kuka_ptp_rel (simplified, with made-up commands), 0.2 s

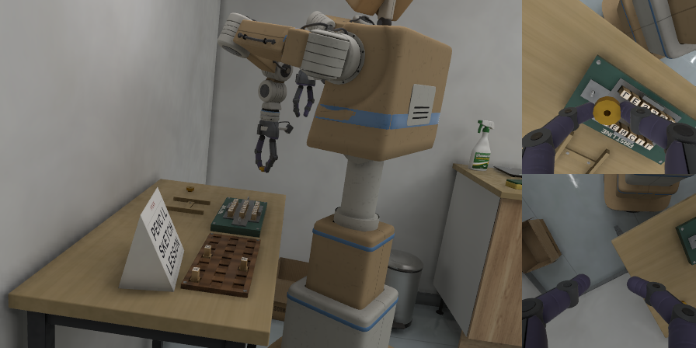R joints 120 28 -101 112 -84 25 83, 352 -208 308, 0 0 -100, 0 100 0, 36, tips 0 -27 146, 0 26 147. L joints 99 -5 -110 97 -69 7 169, 315 41 146, -1 1 -100, -93 38 1, 19, tips 0 17 145, 0 -19 146. Torso joints 634. Base. Camera -463 1154 443, 56 -79 -23, -80 -59 11

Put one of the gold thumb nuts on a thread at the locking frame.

R: PTP_REL {A1 0.16, A2 0.09, A3 0.08, A4 0.09, A5 -0.08, A6 0.15, A7 0.01}
R: GRIP(36.6)
L: PTP_REL {A1 -5.01, A2 -1.54, A3 -4.00, A4 -4.01, A5 3.05, A6 -3.69, A7 -2.29}
L: GRIP(4.3)
SET_torso({t1 -1.0})
